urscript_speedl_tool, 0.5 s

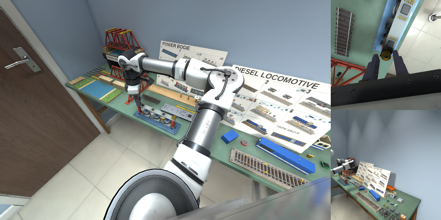R -148 413 449, 0 100 0, 8 0 -100, 31. Base. Camera 512, 0 73 68, 100 0 0

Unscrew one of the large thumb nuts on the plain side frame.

speedl(in_tool([0.000, 0.000, 0.001, 0.00, 0.00, -0.01]), a=5)
rq_move(255)
set_base([0.000, 0.000, 0.000])
